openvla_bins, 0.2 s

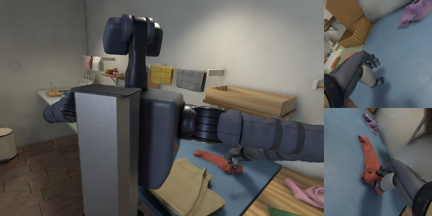R 366 301 923, 9 87 49, -15 -47 87, 6, tips 16 34 125, 21 55 126, 4 54 125, -13 49 122, -27 50 110. L -219 142 1136, -5 95 32, -16 30 -94, 38, tips 15 -20 124, 21 -73 125, 4 -73 125, -13 -74 121, -28 -76 109. Base. Camera 556, 5 -96 -27

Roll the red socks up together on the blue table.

127 123 130 108 130 116 0 128 128 128 128 128 128 128 128 128 128 128 128 128 128 128 128 128 128 128 128 128 102 128 128 128 128 128 128 128 128 128 128 128 128 128 128 128 128 128 128
